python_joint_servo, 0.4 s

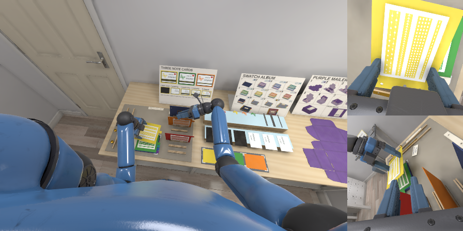R joints -10 22 77 64 -96 133, 521 62 202, -18 87 -45, 85 -9 -52, 22. L joints 17 -7 119 9 -100 -109, 418 285 112, 22 -9 -97, -97 6 -23, 87. Torso joints 748. Base. Head 11 57. Camera 99 14 860, 53 11 -84, 20 -98 0
right.servo_j([-0.171, 0.381, 1.351, 1.113, -1.675, 2.322])
right.gripper.move(0.022)
left.servo_j([0.301, -0.122, 2.068, 0.155, -1.754, -1.901])
left.gripper.move(0.087)
torso.move(0.748)
base.move(0.000, 0.000, 0.000)
head.move(0.199, 0.999)

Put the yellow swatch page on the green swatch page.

right.servo_j([-0.068, 0.361, 1.403, 1.036, -1.735, 2.006])
left.servo_j([0.250, -0.127, 2.005, 0.015, -1.860, -1.766])
left.gripper.move(0.070)
head.move(0.198, 0.999)
